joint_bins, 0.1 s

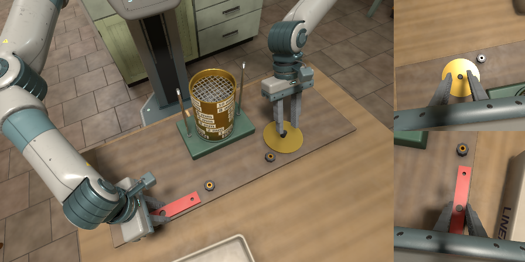R joints 81 22 -92 50 -79 74 -70, 781 -177 32, -2 26 -96, 100 9 0, 33. L joints 85 47 -99 108 -120 69 69, 683 258 79, 42 1 -91, 2 -100 0, 40. Torso joints 679. Base. Camera 944 -65 644, -53 9 -84, 33 94 -10

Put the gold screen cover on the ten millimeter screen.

128 128 128 128 128 128 128 0 128 128 128 128 128 128 128 80 128 128 128 128
